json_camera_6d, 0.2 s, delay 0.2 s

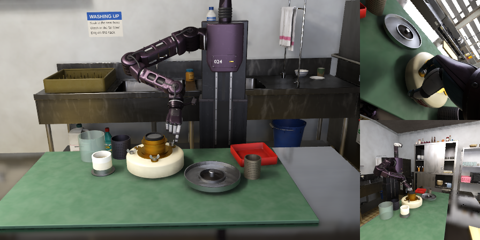R -13 69 1362, -4 95 32, -4 32 -95, 37, tips 13 5 104, 12 73 105, 5 37 62, -8 34 56, -18 33 50. Base. Camera 601, -2 -95 -32
{"arm": {"position": [-0.013, 0.069, 1.362], "rotation": [0.998, 0.054, -0.023, -0.039, 0.319, -0.947], "gripper": 0.037, "thumb": [0.013, 0.005, 0.104], "index": [0.012, 0.073, 0.105], "middle": [0.005, 0.037, 0.062], "ring": [-0.008, 0.034, 0.056], "little": [-0.018, 0.033, 0.050]}, "base": [0.000, 0.000, 0.000]}

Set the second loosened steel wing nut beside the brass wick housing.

{"arm": {"position": [-0.018, 0.075, 1.352], "rotation": [0.979, -0.034, 0.199, 0.199, 0.314, -0.928], "gripper": 0.037, "thumb": [0.013, 0.005, 0.104], "index": [0.013, 0.073, 0.105], "middle": [0.005, 0.037, 0.062], "ring": [-0.008, 0.034, 0.055], "little": [-0.018, 0.033, 0.050]}, "base": [0.000, 0.000, 0.000]}
